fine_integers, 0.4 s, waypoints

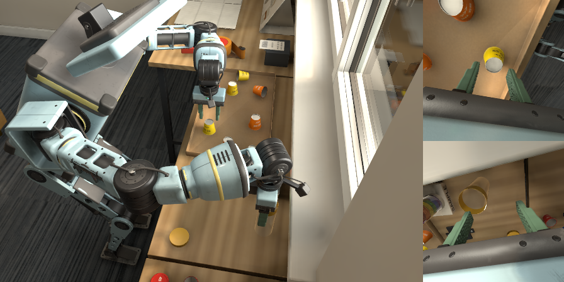R 658 -301 173, -1 1 -100, 0 -100 -1, 78. L 435 124 82, 0 0 -100, -100 -3 0, 49. Base. Camera 614 -846 1002, -12 67 -73, 98 17 0
65841,-30140,17293,-31338,-56,82,7849,43458,12427,8249,-22556,21824,24,4928,0,0,0

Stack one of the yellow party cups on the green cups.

65842,-30142,17294,-31339,-56,82,7849,43402,12513,4533,-22551,21825,16,4928,-3,13,0
